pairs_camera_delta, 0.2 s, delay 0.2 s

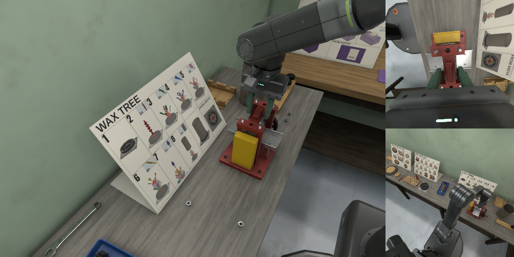R 190 -49 687, 5 72 69, -85 -34 41, 42. Camera 626, -5 -72 -69

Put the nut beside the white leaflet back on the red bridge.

position x=-30 y=-2 z=-37 rotation rx=-0.5 ry=-8.5 rz=-8.3 grip=-22
